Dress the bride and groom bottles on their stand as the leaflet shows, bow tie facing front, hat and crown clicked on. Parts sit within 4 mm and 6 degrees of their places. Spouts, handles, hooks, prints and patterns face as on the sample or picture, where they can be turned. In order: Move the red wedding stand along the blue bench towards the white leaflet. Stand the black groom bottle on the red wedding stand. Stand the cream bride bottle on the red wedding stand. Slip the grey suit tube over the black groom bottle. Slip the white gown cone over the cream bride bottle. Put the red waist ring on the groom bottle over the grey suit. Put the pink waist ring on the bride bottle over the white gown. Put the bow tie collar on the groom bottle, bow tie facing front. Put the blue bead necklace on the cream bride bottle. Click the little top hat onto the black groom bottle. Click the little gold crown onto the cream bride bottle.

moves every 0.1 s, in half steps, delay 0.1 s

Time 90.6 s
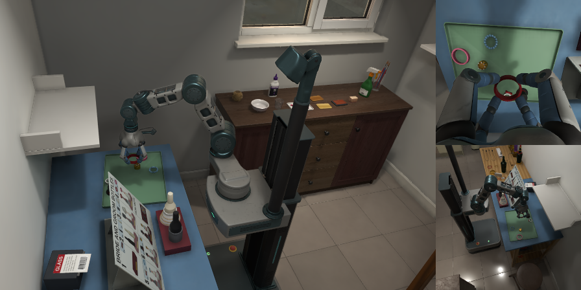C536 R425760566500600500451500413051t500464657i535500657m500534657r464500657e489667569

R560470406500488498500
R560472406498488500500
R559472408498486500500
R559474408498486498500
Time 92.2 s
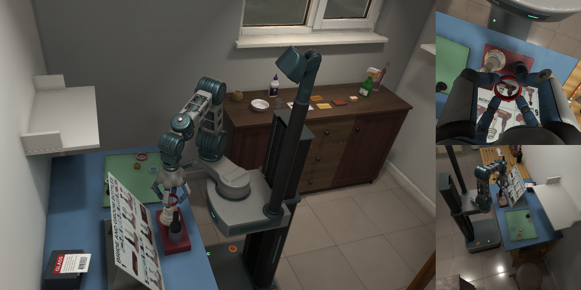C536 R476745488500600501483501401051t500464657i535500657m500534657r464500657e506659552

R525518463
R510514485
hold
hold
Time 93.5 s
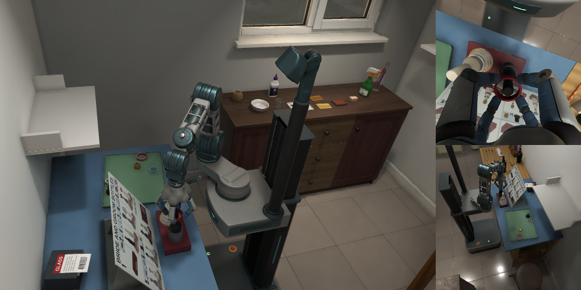C536 R481756481500600500485500401051t500464657i535500657m500534657r464500657e503660542

R500552500500500500500
R500548500
R500540500
R500532500e500512486
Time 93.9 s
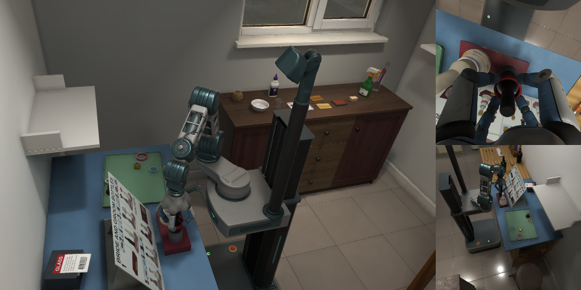C536 R481767481500600501485501401051t500464657i535500657m500534657r464500657e501662537

R500524500
R500516502
R500508500
hold
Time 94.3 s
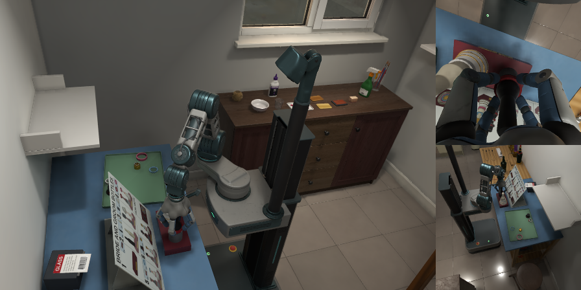C536 R481772481500600501485501401051t500464657i535500657m500534657r464500657e500664535

hold
hold
Rt500506498i489500496m500489496r511500496
Rt500502499i496500499m500496499r504500499
Rt500499500i501500500m500501500r499500500
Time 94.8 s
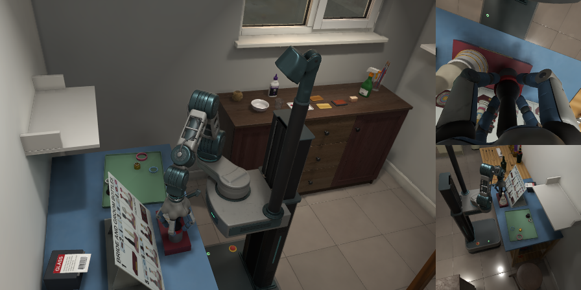C536 R481773481500600501485501401051t500464657i535500657m500534657r464500657e500664535

Rt500497500i503500500m500503500r497500500
Rt500495500i505500500m500505500r495500500
Rt500493500i508500500m500508500r494500500
Rt500496501i506500500m500506500
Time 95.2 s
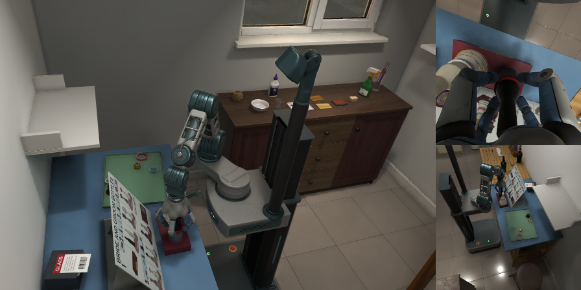C536 R481773481500600501485501401058t500460657i538500657m500538657r461500657e500664535

hold
hold
hold
R500482500t500492500i508500500m500509500r491500500
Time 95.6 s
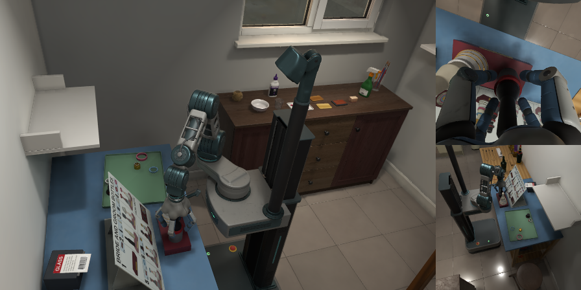C536 R481773481500600501485501401068t500456658i544500657m500543657r456500657e500664535

R500458500
R500428500i507500500r493500500
R498408502
R495404509t500499500
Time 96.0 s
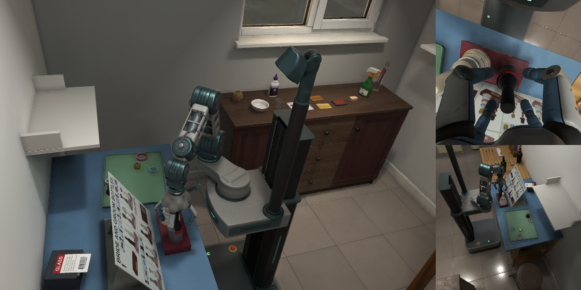C536 R481761481500600500485500401084t500449658i551500657m500551657r449500657e502662539

R489412523500502500500
R478434552500506500500
R464460582502508498500
R456482599502508498500
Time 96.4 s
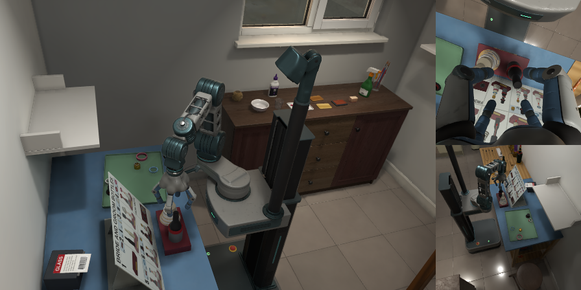C536 R477745488500600500482500402085t500448658i552500657m500552657r448500657e505659550

R456498601502508500500
R455508603500508500500
R455514603500508500500
R456518601502510500500
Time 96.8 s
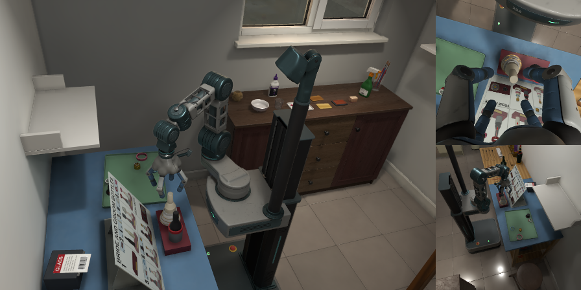C536 R468745510501600499476500403085t500448658i552500657m500552657r448500657e512658561

R456520599502510502500
R456524599502510502500
R456526601502512500500
R456528599502512500500
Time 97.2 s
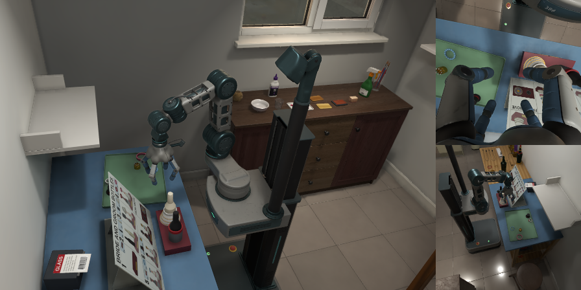C536 R458750532500600500470500405085t500448658i552500657m500552657r448500657e516658566

R456530599502510502500
R456532599502510502500
R456534597500512500500
R456534597500512500500e463520520
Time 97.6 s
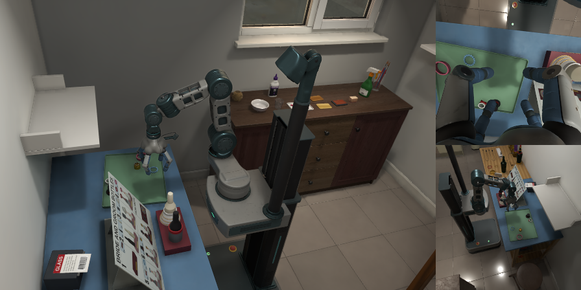C536 R449756553501600500462500407085t500448658i552500657m500552657r448500657e513659567

R456536597502512502500e461522523
R458538598502510502500
R455540593502510502500
R455542593502510502500
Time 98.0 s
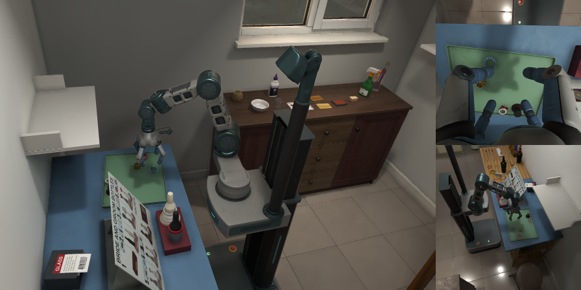C536 R440764574501600499455500411085t500448658i552500657m500552657r448500657e504663571

R458542596502510502500
R456544593502508502500
R457548591502508500500
R459550586502508500500
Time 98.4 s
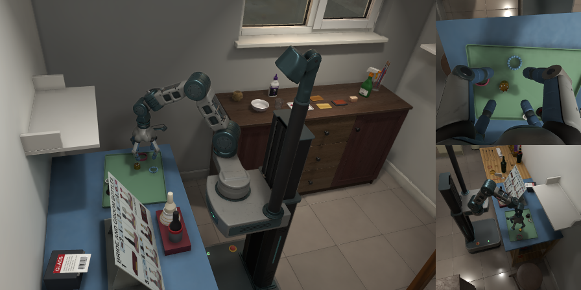C536 R431773594501600500449500414085t500448658i552500657m500552657r448500657e492669579

R463550576502506502500
R473544553502504502500
R484536532
R490520513
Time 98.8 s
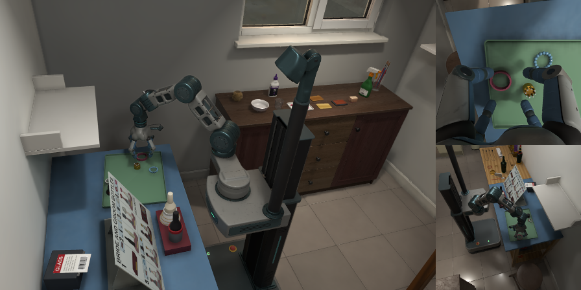C536 R425783609501600500446500416085t500448658i552500657m500552657r448500657e482678587

hold
hold
R500498498500502500500
hold
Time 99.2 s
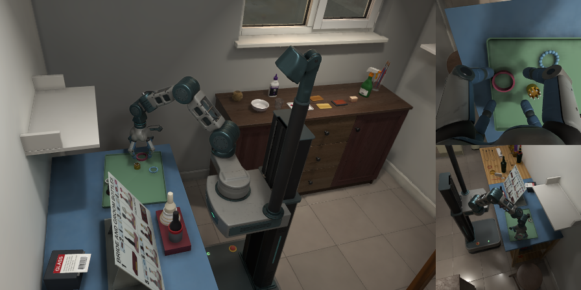C536 R424785610500600500446500416085t500448658i552500657m500552657r448500657e480679588

hold
R498512498i499500500m500499500e500514504
R498526498t500504499i494500499m500494499r506500499e498516504
R502530500t500503500i497500500m500497500r503500500
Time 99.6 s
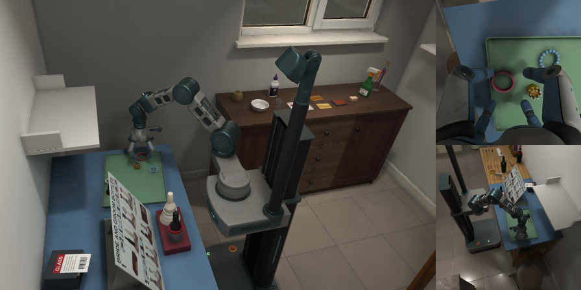C536 R424786609501600500445500417084t500448658i552500657m500552657r448500657e480680588

R500526500t500504499i494500499m500494499r506500499
R500522498t500501500i499500500m500499500r501500500
R500518500i501500501m500501501r499500501
R500514500i502500501m500502501
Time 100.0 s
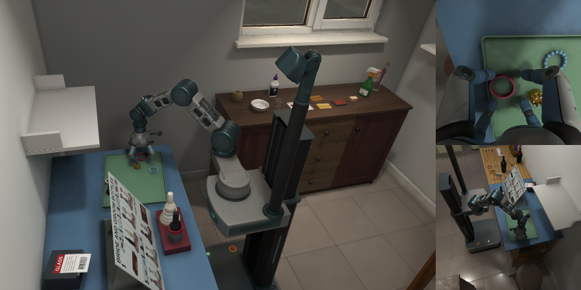C536 R424792609500600500445500417076t500452657i547500657m500547657r453500657e478683589

R500510500
R500506500r499500500
hold
hold
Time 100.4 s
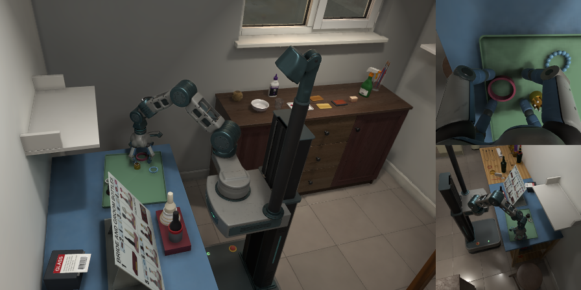C536 R424794609500600500445500416078t500452657i549500658m500549658r452500657e477684589

Rt500504500i495500500m500495500r505500500
hold
Rt500504500i495500500m500495500r505500500
Rt500504500i495500500m500494500r505500500
Rt500499500i495500500m500494500r501500500
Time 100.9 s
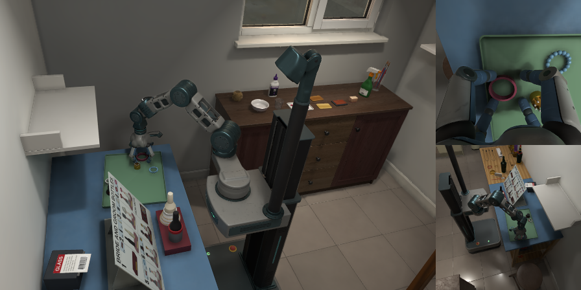C536 R424794609500600500445500417069t500456657i544500658m500544658r456500657e477684589

Ri495500500m500494500r499500500
Ri495500500m500494500r499500500
Ri495500500m500494500
Ri495500500m500494500
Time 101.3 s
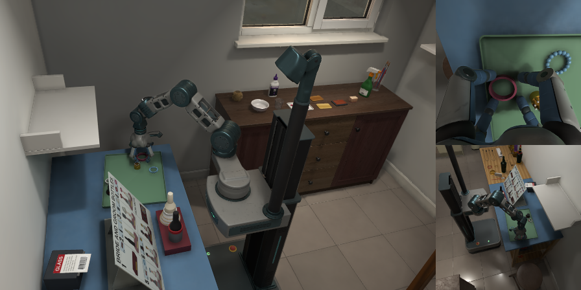C536 R424794609500600500445500417063t500454657i538500658m500537658r456500658e477684589

Ri495500500m500494500
Ri495500500m500494500
Ri495500500m500494500
Ri495500500m500494500
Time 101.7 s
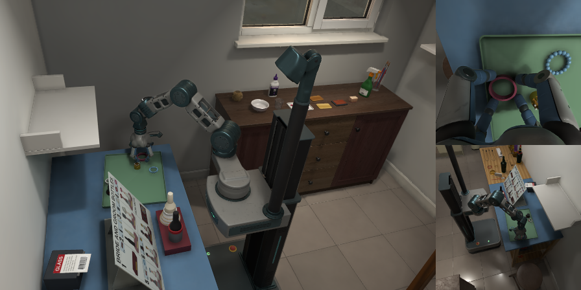C536 R424794609500600500445500417056t500454657i532500658m500530658r456500658e477684589

Ri495500500m500494500
Ri495500500m500497500
Ri494500500m500500499
Rt500503500i495500498m500494498r506500499
Rt500508499i490500495m500487495r512500497
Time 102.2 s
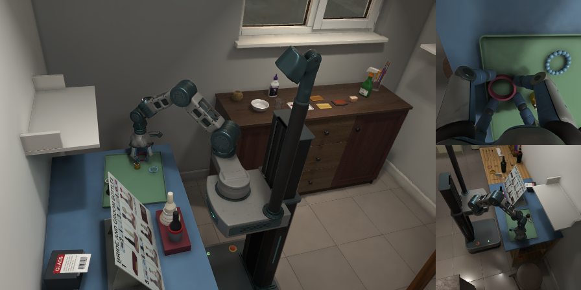C536 R424794609500600500445500417053t500454657i527500658m500526658r456500658e477684589

Rt500511498i486500493m500483493r518500495
hold
hold
R500482500
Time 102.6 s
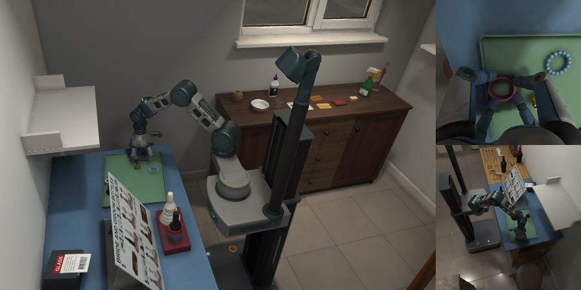C536 R424794609500600500445500417049t500455657i525500657m500524657r458500657e477684589

R500460496
R508436483500498500500
R518422464
R527422443500498500500
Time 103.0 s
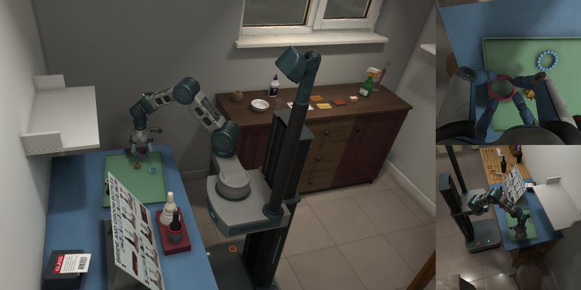C536 R425784607500600500446500416049t500455657i525500657m500524657r458500657e481680587

R533430427500498500500
R538440416500496500500
R541446412
R543452409498496498500
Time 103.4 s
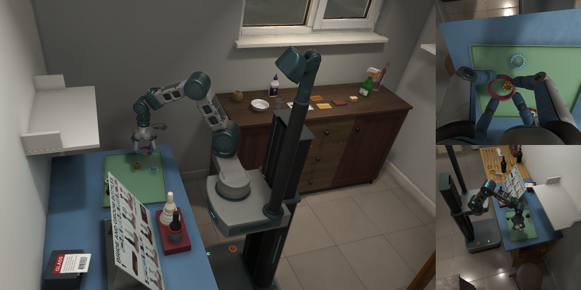C536 R433770591499600501447500415049t500455657i525500657m500524657r458500657e492669579

R544458407498496498500
R544462405498496498500
R544462405498496498500
R544464405498496498500
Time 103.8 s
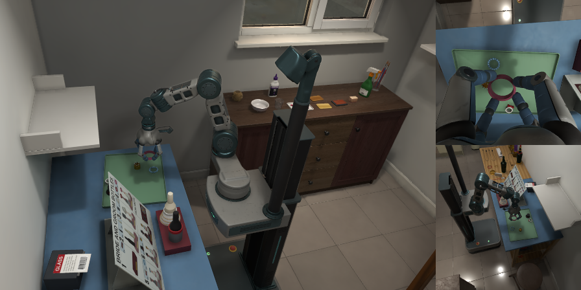C536 R442760572499600501449500414049t500455657i525500657m500524657r458500657e504662571

R544468403498496498500
R544470403498496498500
R544470403500494500500
R544472401t500510497i487499494m499486493
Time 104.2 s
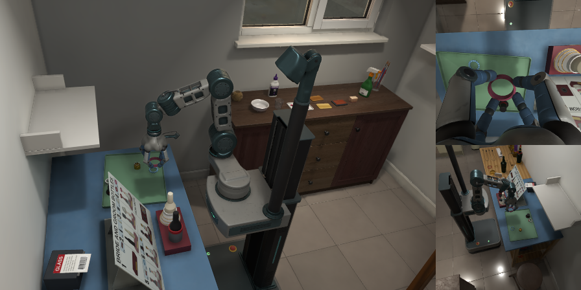C536 R451753552500600501452500412049t500455657i525500657m500524657r458500657e514658567

R544474399498496498500i487499494m499486493r516499495
R544478401498496498500i487499494m499486493r516499495
R544480401498496498500i487499495m499486494r516499496
R546482399498496498500i487499495m499486494r516499496e490500487
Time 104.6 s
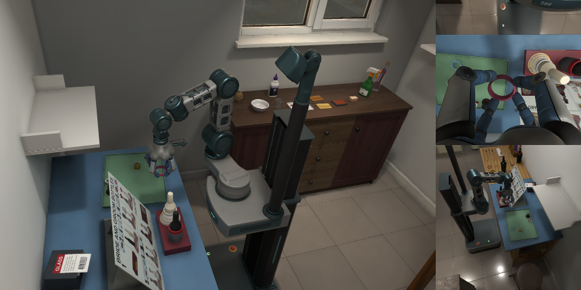C536 R461748531499600501454500411049t500456657i525500657m500524657r458500657e518658567

R546484399498496498500i487499495m499486494r516499496
R546490403498496500500i487499495m499486494r516499496
R539498410i487499494m499486494r516499496
R528508433i487499494m498486494r516499496
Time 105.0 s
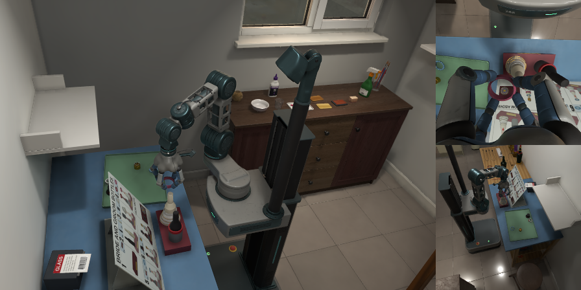C536 R470745510499600501457500410049t500456657i525500657m500524657r458500657e515658564

R519514460i487499494m498486494r516499495
R508510481i488499495m498486494r516499496
Ri488499495m498486494r516499496
Ri487499495m498486494r516499496
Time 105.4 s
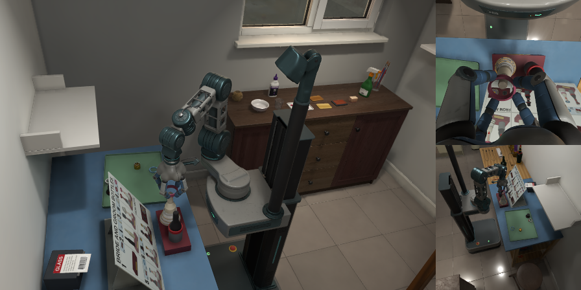C536 R474747503500600500457500410049t500456657i525500657m500524657r458500657e511658560

Ri487499494m498486494r516499495
R500504500i487499494m498486494r516499495
R500516500i487499494m498486494r516499495
R498530502i487499495m498486494r516499496
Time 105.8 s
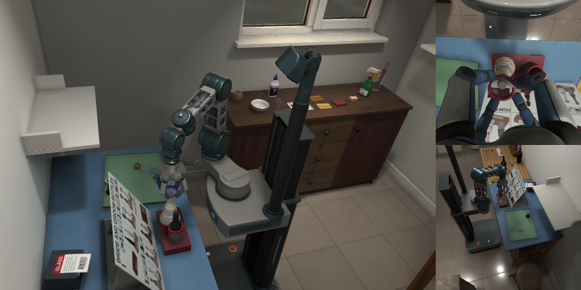C536 R474748502500600500457500410049t500456657i525500657m500524657r458500657e511658560

R498540502i487499495m498486494r516499496
R500548502i487499494m498486494r516499495
R500552500i487499494m498486494r516499495
R500552500502500500500i487499494m498486494r516499495
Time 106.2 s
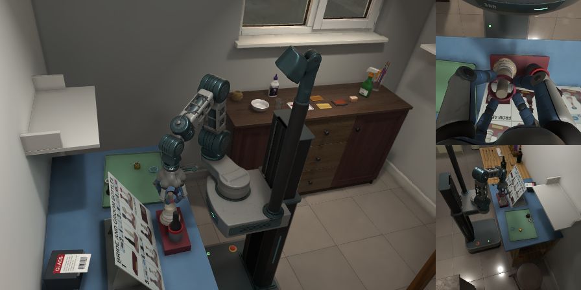C536 R474757503500600500457500410049t500456657i525500657m500524657r458500657e509658557

R500552500i488499494m498486494r516499495
R500550500i488499494m498486494r516499495
R500542500i488499495m498486494r516499496
R500532500i488499495m498486494r516499495
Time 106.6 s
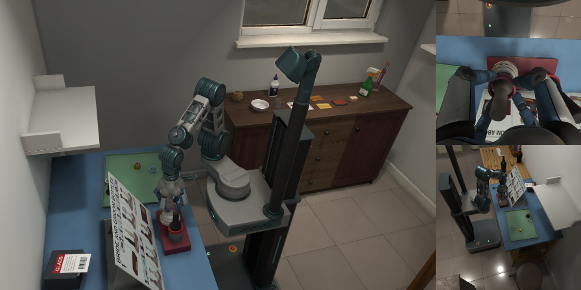C536 R474768503500600501457501410049t500456657i526500657m500524657r458500657e505659551

R500522500i488499495m498486494r516499495
R500516500i488499495m498486494r516499495
R500508500i488499495m498486494r516499495
Ri488499495m498486494r516499495
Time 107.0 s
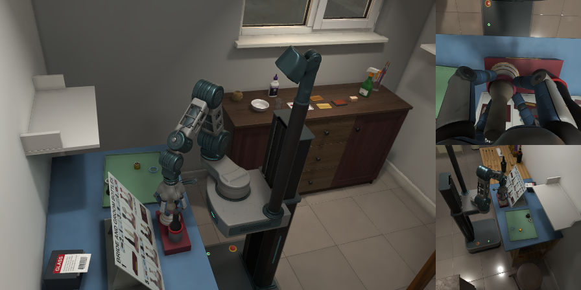C536 R474773503500600501457501410049t500456657i526500657m500524657r458500657e503660548

Ri488499495m498486494r516499495
Ri488499495m498486494r516499495
Rt500507499i491499497m498490496r512499497
Rt500502500i497500499m499496499r504500499
Rt500499500i501500500m500501500r499500500
Rt500497500i503500500m500503500r497500500
Rt500495500i505500500m500505500r495500500
Rt500485500i526500500m500528499r486500500
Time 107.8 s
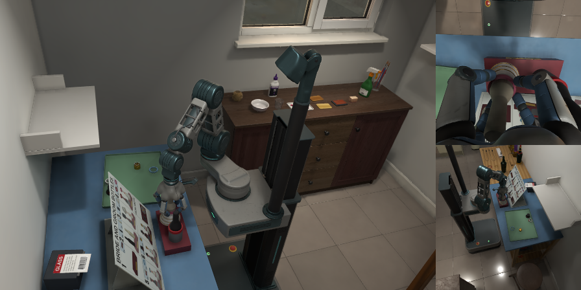C536 R474773503500600501457501410053t500453657i527500657m500526658r456500657e503660548

Rt500489500m500527500r489500500
Rt500497500i518500500m500520500r496500500
Rt500505500
hold
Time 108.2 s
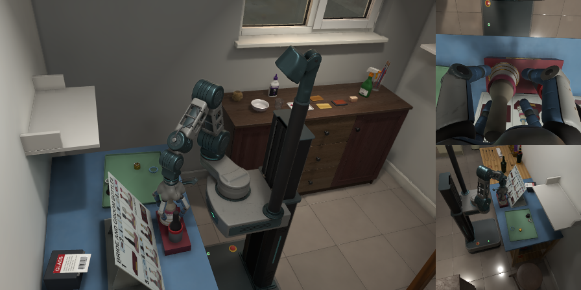C536 R474773503500600501457501410090t500442657i551500658m500551658r445500657e503660548

hold
Ri501500500
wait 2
R500482500t500505500i495500500m500495500r505500500
R500460500
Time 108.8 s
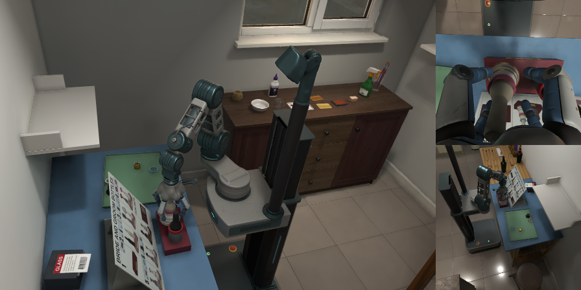C536 R474773503500600501457501410087t500447657i553500658m500553658r447500657e503660548

R500432500t500505500i495500500m500495500r505500500
R498412502t500505500i495500500m500495500r505500500
R495408505500500500500t500501500i498500500m500498499r502500500e532494538
R486418512t500504500i493500499m500492499r507500499
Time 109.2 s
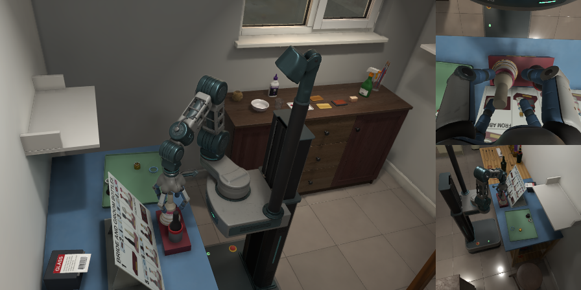C536 R473759503500600500457500410075t500453657i547500658m500548658r452500657e508658555

R464438532500502502500t500500501i499500500m500499500r501500500
R437462551500502504500t500504500i493500499m500494499r506500499
R422486565500504504500t500501500i501500500m500501500r500500501
R417502571500504504500r499500500
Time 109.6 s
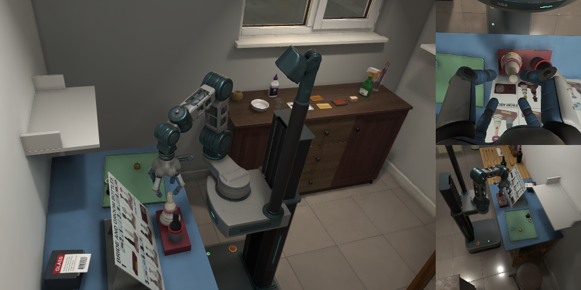C536 R466746509498600500456499410069t500455658i543500657m500543657r456500657e512658561

R415514570501504506500t500499500
R417520571501506508500r499500500
R417524569499506508500
R419528569499506508500
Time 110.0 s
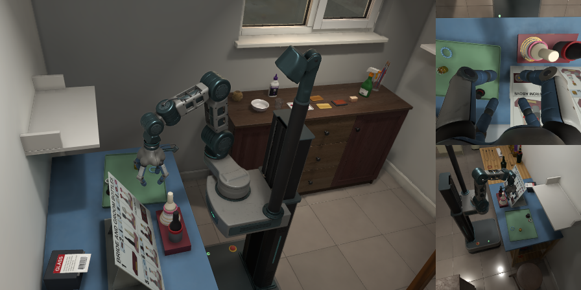C536 R448748524495600499453497412069t500456658i544500657m500544657r455500657e509658561

R417534569499506508500
R419538567499506508500
R420540565499504508500
R420544563499504508500
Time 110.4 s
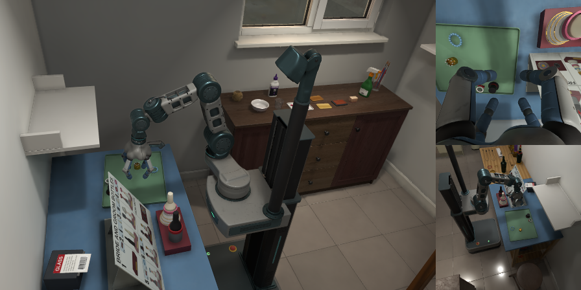C536 R431754538490600498450494414069t500456658i544500657m500544657r455500657e500661561

R422548561499506508500e442532511
R422554559499506508500
R425558557499506508500
R427564552499504508500
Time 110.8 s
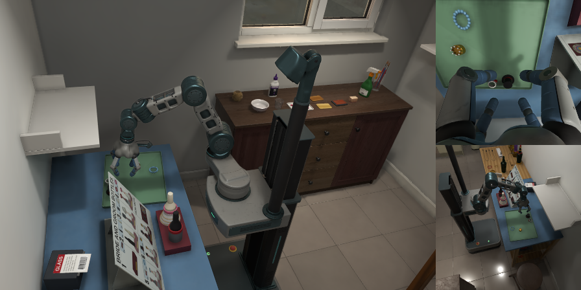C536 R415764552486599498447491416069t500456658i544500657m500544657r455500657e487667563

R434572544
R445574536499502506500
R463562520
R481544508500502504500
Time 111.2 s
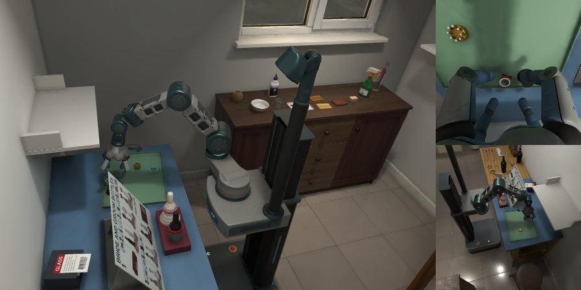C536 R401778561483598497446488417069t500456658i544500657m500544657r455500657e473676566

R492524499
hold
hold
R500500500
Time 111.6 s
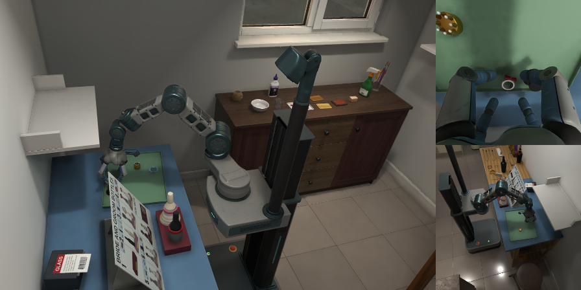C536 R398784562481598497445487417069t500456658i544500657m500544657r455500657e469679566

R500502500t500505500i496500500m500496500r505500500
R500510502501500494500
R500518502504502486500t500501500i499500500m500499500r501500500
R498526500504502482500t500504499i493500499m500494499r506500499
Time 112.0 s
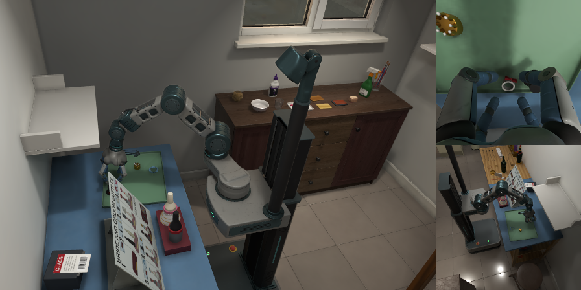C536 R398786563484599497445489417062t500460658i541500657m500541657r459500657e469680566

R496528498502500480500t500501500i500500501m500500501r501500500
R498526500502500482500t500504499i495500499m500495499r506500499
R498522500502500486500t500499500i501500500m500501500r499500500
R500518498501500492500
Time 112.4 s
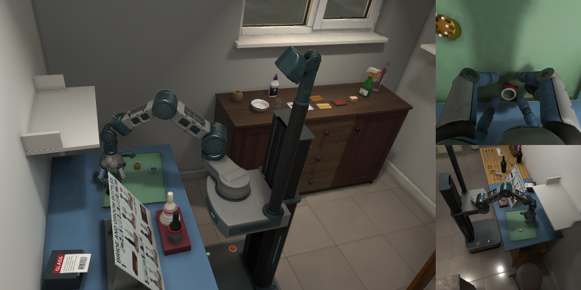C536 R398791563497600500443498418057t500462657i538500657m500538657r463500657e461685564

R500514500m500502501r498500501
R500508500
hold
hold
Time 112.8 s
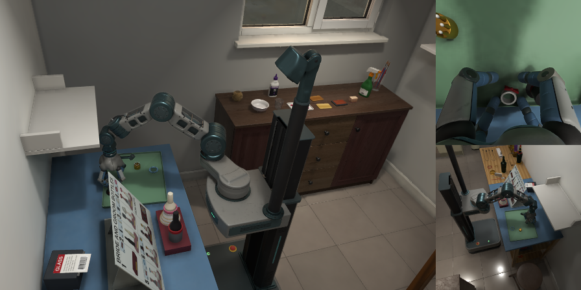C536 R398794563499600500443499418060t500461657i539500657m500540658r461500658e458688563

Rt500504501i496500501m500495500r505500500
hold
Rt500505500i496500500m500494500r505500500
Rt500506500i495500500m500495500r505500500
Rt500506500i494500500m500498500r502500500
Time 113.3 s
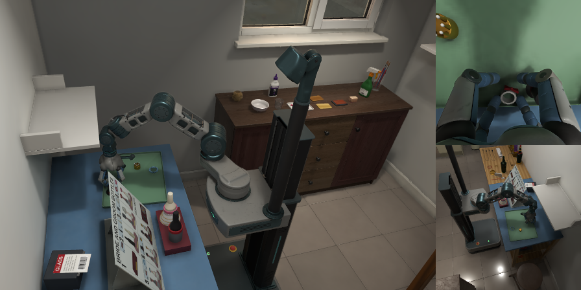C536 R398794563499600500443500418052t500464658i536500658m500535658r465500658e458688563

Rt500505500m500500499r500500499
Rt500506500i495500500
Rt500506500i495500500
Rt500506500i495500500
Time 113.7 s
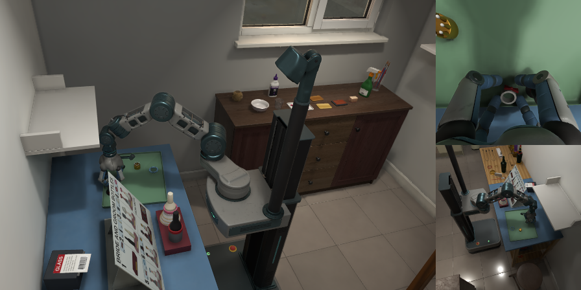C536 R398794563499600500443500418045t500471658i530500658m500535657r465500657e458688563

Rt500506500i495500500m500501500r499500500
Rt500506500i495500500
Rt500506500i495500500
Rt500506500i495500500
